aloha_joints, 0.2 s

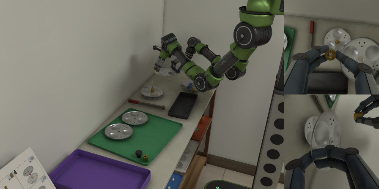R joints 24 9 103 25 -104 -65, 585 -269 170, 60 68 -42, 28 31 91, 0, tips 0 -28 147, 12 -23 114, -12 -22 115. L joints -32 30 89 24 -81 118, 626 -134 220, 37 0 -93, 0 -100 0, 11, tips 0 15 145, 12 -13 147, -12 -14 146. Torso joints 706. Base. Camera 6 1626 964, 34 -83 -45, -92 -39 2
[-0.550, 0.529, 1.553, 0.414, -1.407, 2.059, 0.09, 0.000, 0.015, 0.145, 0.012, -0.013, 0.147, -0.012, -0.014, 0.146, 0.427, 0.159, 1.804, 0.431, -1.807, -1.141, 0.00, 0.000, -0.028, 0.147, 0.012, -0.023, 0.114, -0.012, -0.022, 0.115, 0.706, 0.000, 0.000, 0.000]

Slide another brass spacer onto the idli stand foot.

[-0.549, 0.529, 1.554, 0.415, -1.408, 2.059, 0.00, 0.000, 0.006, 0.142, 0.012, -0.004, 0.144, -0.012, -0.007, 0.143, 0.299, 0.215, 1.727, 0.407, -1.744, -1.045, 0.00, 0.000, -0.021, 0.145, 0.012, -0.025, 0.111, -0.012, -0.025, 0.112, 0.706, 0.000, 0.000, 0.000]
